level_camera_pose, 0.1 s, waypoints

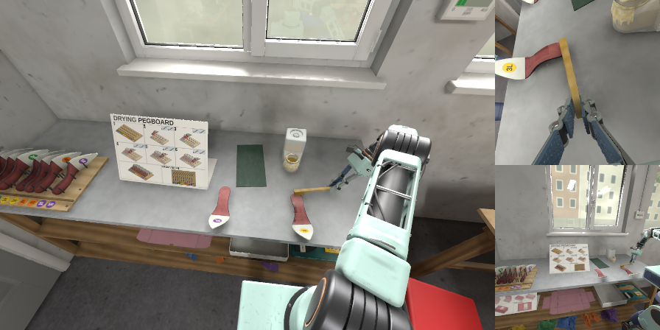R 371 722 506, -56 80 -21, -4 22 97, 13. Base. Head 6 49. Camera 762, 0 75 66, 100 0 0
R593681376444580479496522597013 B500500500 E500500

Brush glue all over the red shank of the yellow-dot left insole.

R593681377443580483495517598009 E499500
